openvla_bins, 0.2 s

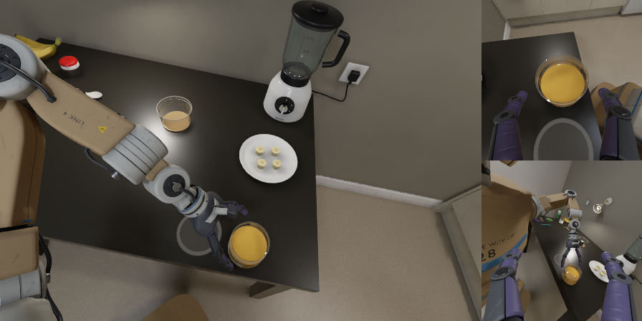R 112 287 205, -74 -49 46, 62 -76 20, 126, tips 0 -74 146, 0 74 147. L -11 180 551, 52 61 60, -26 78 -57, 118, tips 0 69 148, 0 -66 149. Camera 636, 12 -56 -82

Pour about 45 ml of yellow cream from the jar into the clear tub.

128 128 128 128 128 128 255 128 128 128 128 128 128 139 141 140 128 128 128 188 128 124 128 128 133 128
